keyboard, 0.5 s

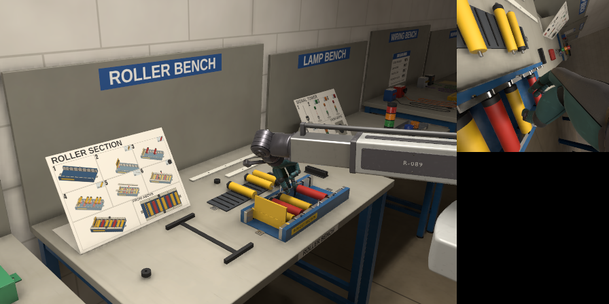R 218 614 1279, 38 91 -15, 36 0 93, 37, tips 15 22 122, 23 74 123, 6 73 123, -8 32 78, -18 32 70. Base. Camera 704, 0 35 94, 100 -1 0

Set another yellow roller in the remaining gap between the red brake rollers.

> a30 r1 w21 q32 l2
